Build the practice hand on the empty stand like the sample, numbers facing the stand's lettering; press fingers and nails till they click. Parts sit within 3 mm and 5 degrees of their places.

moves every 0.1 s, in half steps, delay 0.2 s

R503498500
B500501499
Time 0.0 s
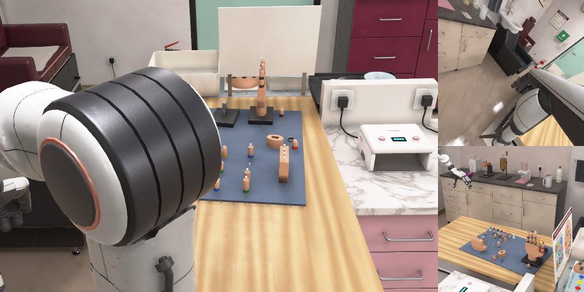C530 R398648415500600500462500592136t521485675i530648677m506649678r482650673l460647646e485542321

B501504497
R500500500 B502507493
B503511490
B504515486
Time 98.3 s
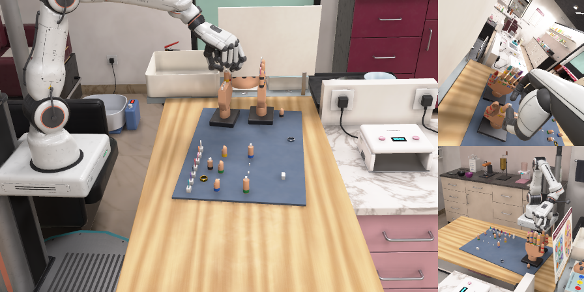C530 R506661656509600498594491467014t524541654i525590657m509562596r486557584l469557576e384576604

Rm500500504r500500503
Rr500500503l500500502
Rr500500503l500501502
Rr500500503
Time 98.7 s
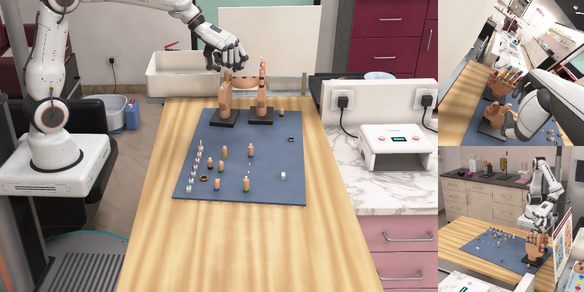C530 R506661656509600498594491467025t523534655i524599657m509562605r486557590l470554582e384576604

R497496497l500501502
R497490497
R496484496
R490484482501498501500
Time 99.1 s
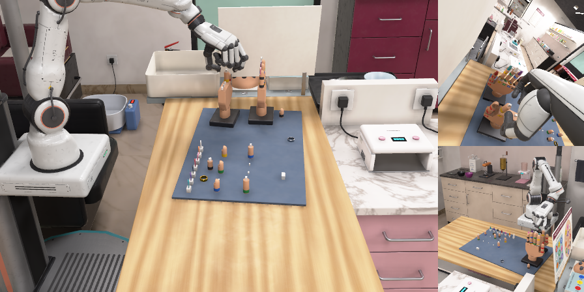C530 R506661656509600498594491467025t523534655i524599657m509562605r486557594l470555584e384576604

R485490465501496501500
R495502443500494500500
R514512431500492500500
R538524423501490501500
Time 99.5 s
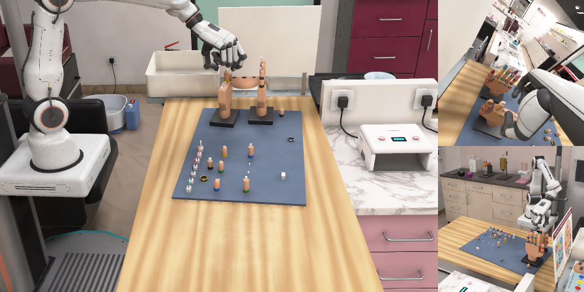C530 R504658651509600499595491469025t523534655i524599657m509562605r486557594l469556585e381575601

R555530421501490501500
R566534424500488500500
R573536429499488499500
R577538436500488500500
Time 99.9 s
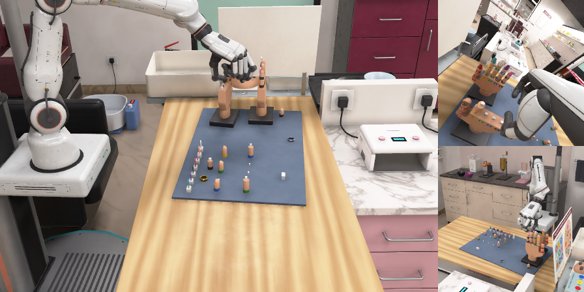C530 R513664635507600500597493476025t523534655i524599657m509562605r486557594l469556585e382575598

R580540439500486500500
R581542441499486499500
R581542443499488499500
R581546446500488497500
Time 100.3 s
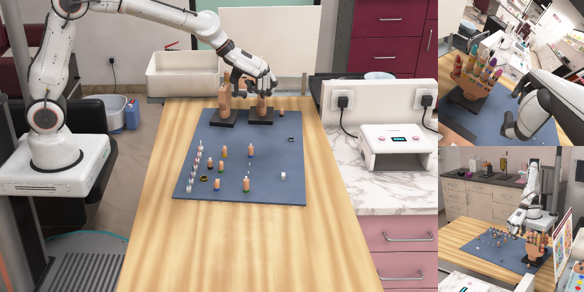C530 R530673621506600500599494487025t523534655i524599657m509562605r486557594l469556585e394578597

R581550449500488497500
R575552454500490497500
R567552461500490497500
R553552469500492497500
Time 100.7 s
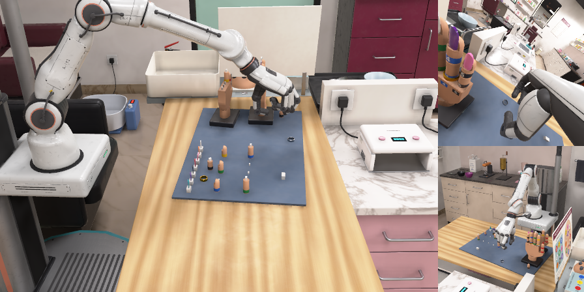C530 R547684609505600500600495496025t523534655i524599657m509562605r486557594l469556585e411586595

R535546479500494497500
R519532491
R507520496500498497500
R501510499
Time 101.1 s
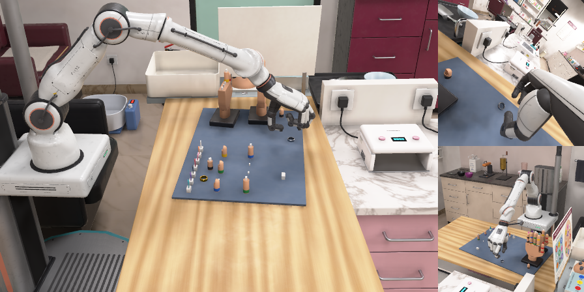C530 R557695603505600500600495501025t523534655i524599657m509562605r486557594l469556585e423596593

R497504500500500500500
hold
hold
hold
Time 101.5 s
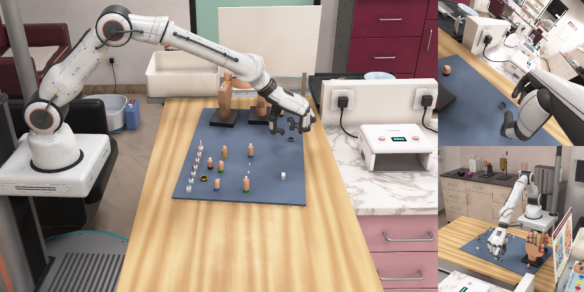C530 R558697603505600500600495502025t523534655i524599657m509562605r486557594l469556585e424597592

hold
R499498499
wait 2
R501508507
R504516513
R503518516
R502514511
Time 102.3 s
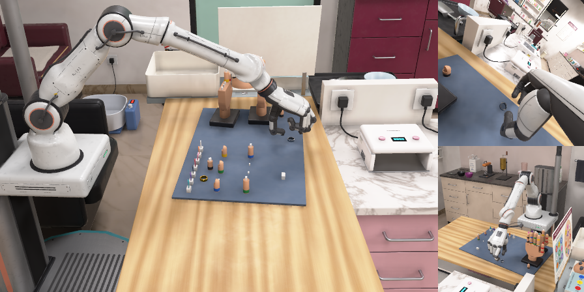C530 R559698604505600500600495502025t523534655i524599657m509562605r486557594l469556585e425598593

R500516506
R499520501
R497518500
R499512499
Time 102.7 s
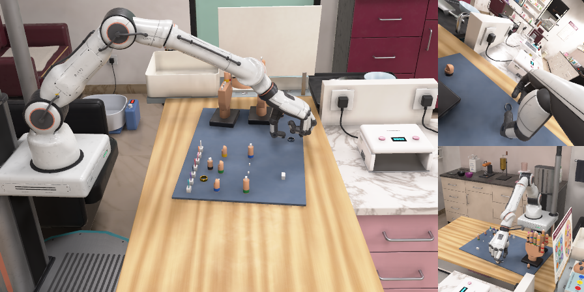C530 R559702606505600500600495502025t523534655i524599657m509562605r486557594l469556585e427600594

R499506499
hold
hold
hold
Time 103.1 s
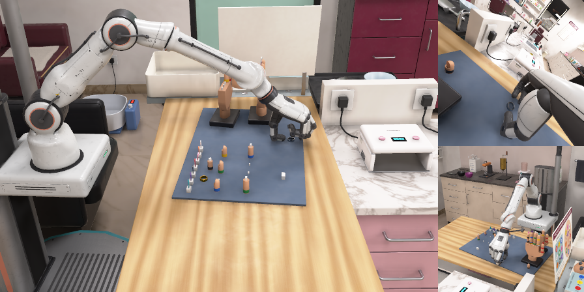C530 R559705606505600500600495502025t523534654i524599657m509562605r486557594l469556585e428601594

hold
Rt501506500i501495500
hold
Ri501495500
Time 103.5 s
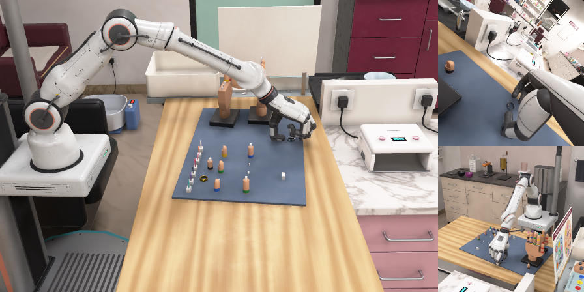C530 R559705606505600500600495502024t523534654i524598657m509562605r486557594l469556585e428601594

Ri500495500
Ri500495500
Rt500502500i500495500
Rt500503500i501495500
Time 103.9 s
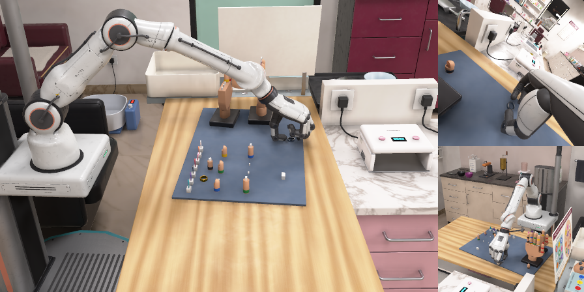C530 R559705606505600500600495502016t524539654i524591657m509562605r486557594l469556585e428601594

Rt500504500i501495500
Rt500504500i501495500
Rt500504500i500495500
Rt500501500i500498500
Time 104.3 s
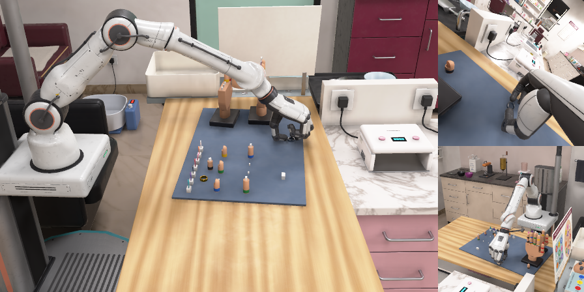C530 R559705606505600500600495502010t524542654i526585657m509562605r486557594l469556585e428601594

Rt501505498i501495497m500500498r500500498l501500499
Rt501511495i502489494m500499495r500500496l501500496
Rt502515494i503485492r500500496
R499492499m500500495r500500496l501501496
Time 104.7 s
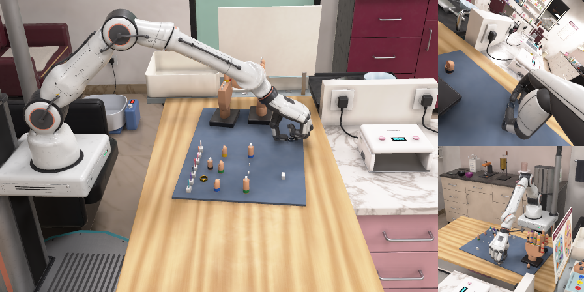C530 R559705606505600500600495502007t524544654i526583656m509562604r486557593l470556584e428601594

R499484499t502516494i503484492m500500495r500500496l501501496
R494470500501502499500m500500496r500500496
R487454504504502499500m500500496r500501496l500501497
R472440511506504500500i502484491m500500496r499501496l500501497
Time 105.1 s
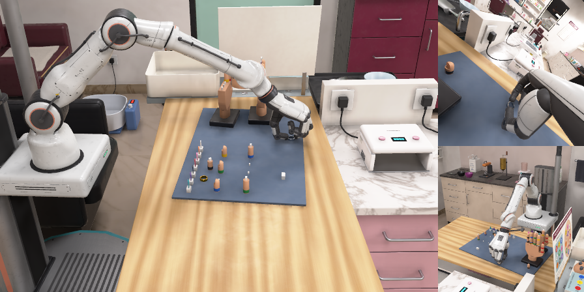C530 R559703606505600500600495502006t525545654i527583657m509561597r486557587l470557578e427600594

R455432519507506502500t501516493m500500496r499501496l500501497
R439430528508506500500m500501496l500501497
R429432534511508501500r500502498
R421436538511508501500m500502498r500502498l500501498
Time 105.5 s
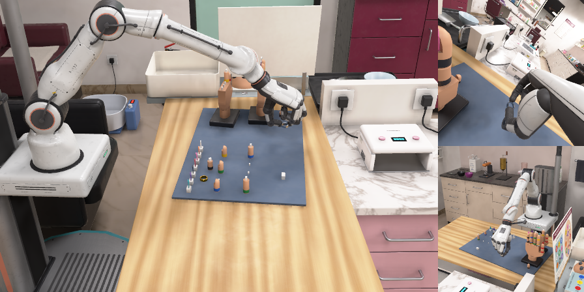C530 R552691609506600504600494498006t525545655i526583657m509562592r486558582l470558574e420593594

R418440541513508502500
R417442545513508502500r499502499
R418446547513508502500
R418448549514510501500
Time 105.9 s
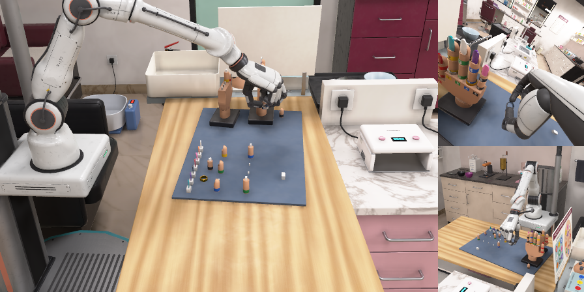C530 R536677619508599513599493491007t525545655i526582657m509564589r486559580l469559572e403582595

R418452552514510501500
R419454557513508502500
R423454561511508501500
R430458566511508501500
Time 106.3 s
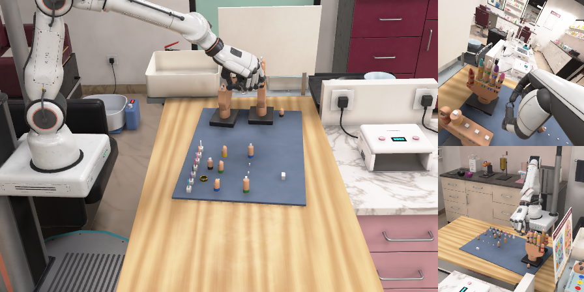C530 R519666631510597522598493483007t525545655i526582657m509564589r485561580l469559572e385575594

R438462572511506501500
R458472570510506502500
R484482563508504500500
R503492548506502500500
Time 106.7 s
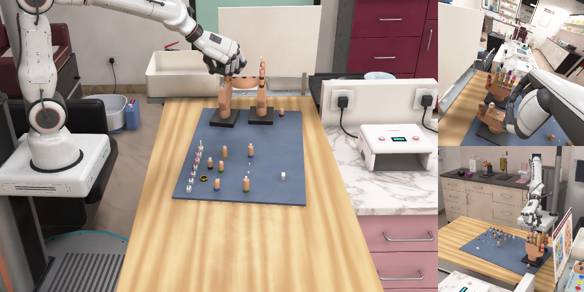C530 R505657646513595529597494477007t525545655i526582657m509564589r485561580l469559572e371573592

R508498530
R506498516503500500500
R503498503503500500500
hold
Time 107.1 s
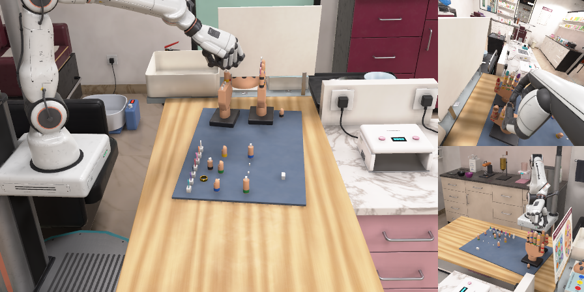C530 R506656656513594532597495475007t525545655i526582657m509564589r485561580l469559572e373573594

R499498499
hold
R499498499
hold
hold
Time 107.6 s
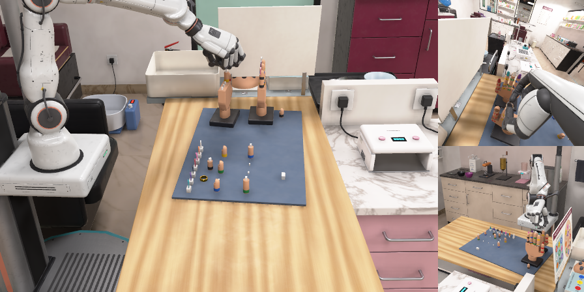C530 R506656656513594532597495475007t525545655i526582657m509564589r485561580l469559572e374573594

R499506496510500499500
R499514496517498498500
R499514496517498498500
R499510496514498498500
R499510496508500500500
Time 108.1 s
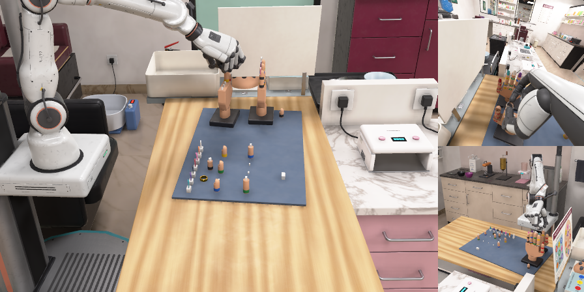C530 R506658656514591540597496475007t525545655i526582657m509564589r485561580l469559572e373573594

R499512496503500500500
R499508499
hold
R499500501t502517492i503485492
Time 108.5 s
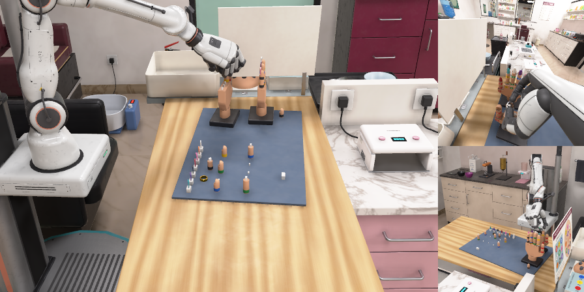C530 R506660656514589544597497476007t525545655i526582657m509564589r485561580l469559572e373573593

R500500503499500501500
R501500504491500502500
R501498504481500503500
R500498506473500506500
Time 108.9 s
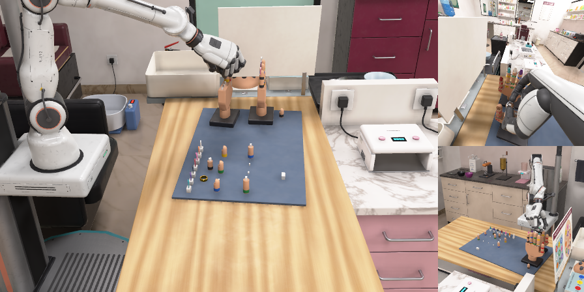C530 R506661657513589543597497475007t525545655i526583657m509564589r485561580l469559572e374573594

R500500506468500507500
R501502504467500508500
R500502503468500507500
R500504500480500505500
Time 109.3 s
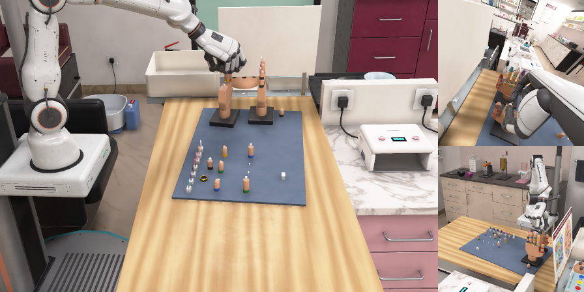C530 R506662657509597524597497476007t525545655i526583657m509564589r485561580l469559572e378574597

R499506499
hold
hold
hold
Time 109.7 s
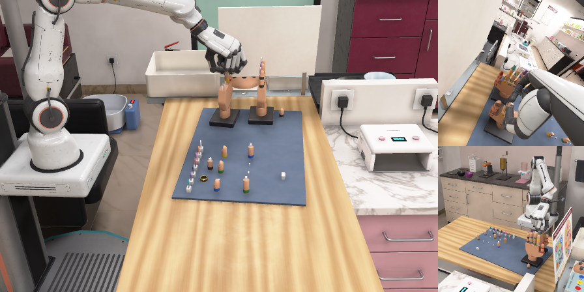C530 R507663657506599512597497476007t525545655i526583657m509564589r485561580l469559572e382575600

R497508497
R497518497
R499524499
R499522499
